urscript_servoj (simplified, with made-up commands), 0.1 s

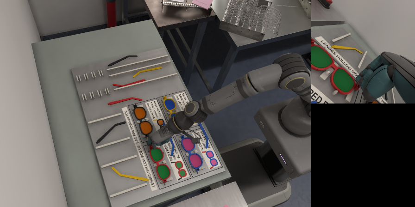R joints 14 41 2 94 95 8 -105, 628 -84 57, 18 0 -98, 98 0 18, 0, tips 18 38 68, 14 41 105, 5 37 62. Torso joints 569. Base. Camera 864 303 1088, -25 -46 -85, -93 35 9
servoj([0.2480, 0.7093, 0.0340, 1.6378, 1.6568, 0.1467, -1.8279])
rq_move(255)
set_thumb([0.018, 0.038, 0.068])
set_index([0.014, 0.041, 0.105])
set_middle([0.005, 0.037, 0.062])
set_torso([0.569])
set_base([0.000, 0.000, 0.0000])

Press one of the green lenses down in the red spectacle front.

servoj([0.1323, 0.7468, -0.0610, 1.6497, 1.9838, 0.1739, -2.0826])
